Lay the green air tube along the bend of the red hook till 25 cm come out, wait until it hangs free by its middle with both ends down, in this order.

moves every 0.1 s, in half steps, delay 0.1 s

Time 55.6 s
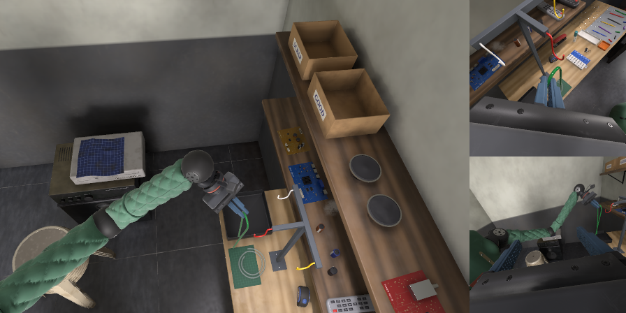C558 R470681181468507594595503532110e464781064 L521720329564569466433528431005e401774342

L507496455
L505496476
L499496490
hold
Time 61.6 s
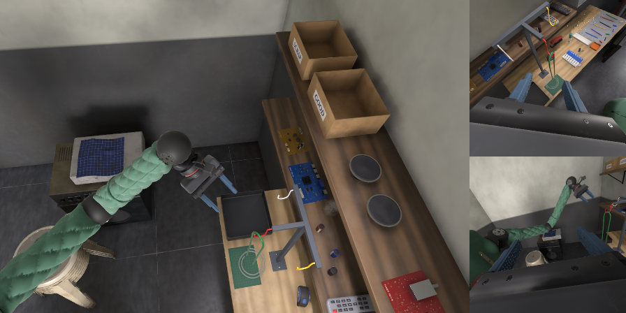C558 R471681181468507594595503532110e464781064 L507703337564569466433527431060e393763352

hold
hold
hold
hold
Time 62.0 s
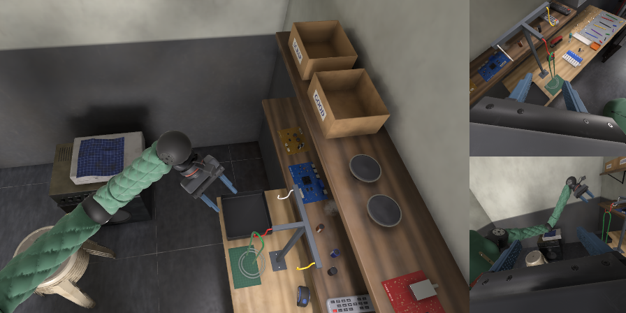C558 R470681181468507594595503532110e464781064 L507703337564569466433527431060e393763352

hold
hold
hold
hold
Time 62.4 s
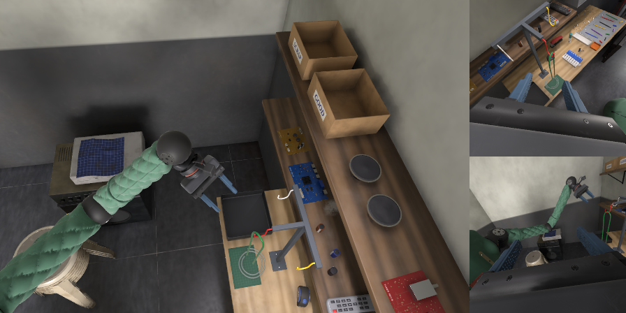C558 R470681181468507594595503532110e464781064 L507703337564569466433527431060e393763352

hold
hold
hold
hold
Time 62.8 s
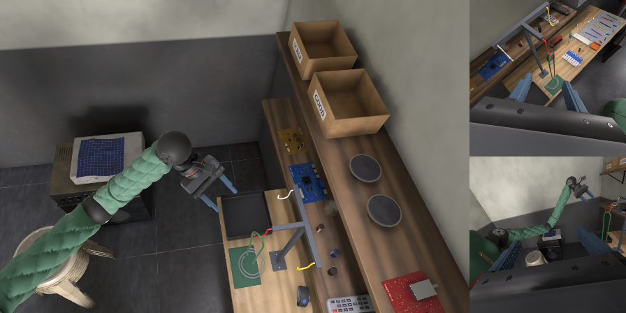C558 R470681181468507594595503532110e464781064 L507703337564569466433527431060e393763352

hold
hold
hold
hold
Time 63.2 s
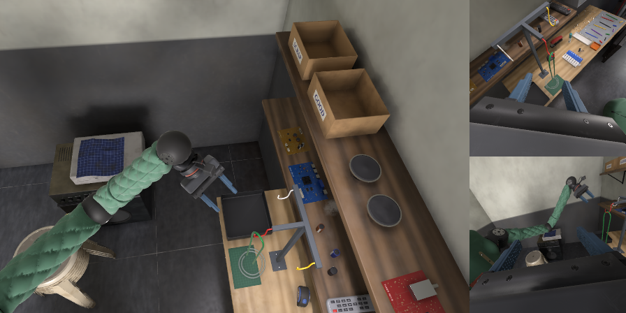C558 R470681181468507594595503532110e464781064 L507703337564569466433527431060e393763352

hold
hold
hold
hold
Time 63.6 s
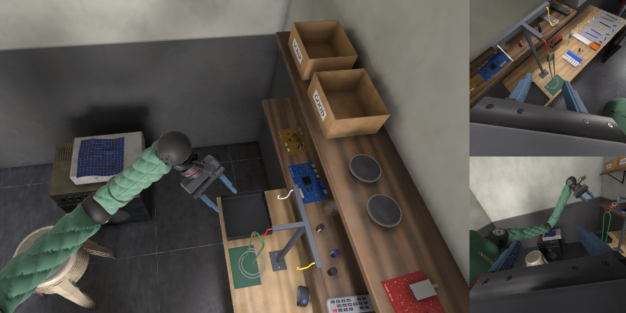C558 R470681181468507594595503532110e464781064 L507703337564569466433527431060e393763352

hold
hold
hold
hold
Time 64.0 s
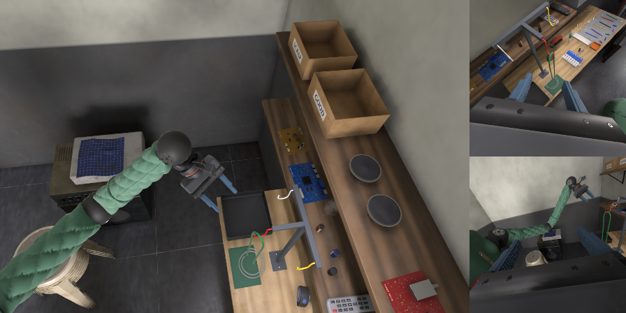C558 R470681181468507594595503532110e464781064 L507703337564569466433527431060e393763352

hold
hold
hold
hold
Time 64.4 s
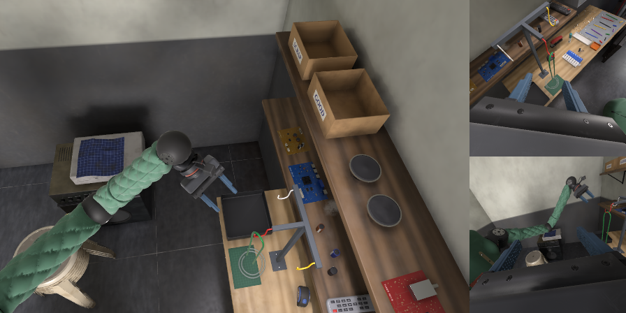C558 R470681181468507594595503532110e464781064 L507703337564569466433527431060e393763352

hold
hold
hold
hold
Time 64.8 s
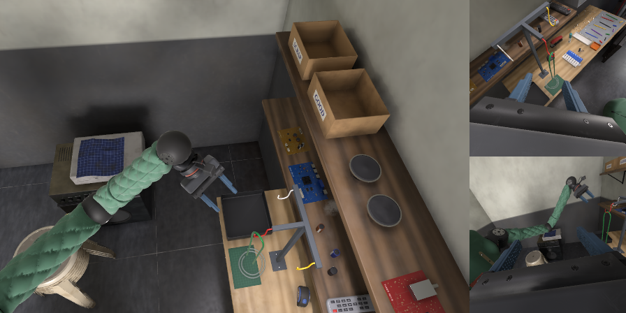C558 R470681181468507594595503532110e464781064 L507703337564569466433527431060e393763352

done
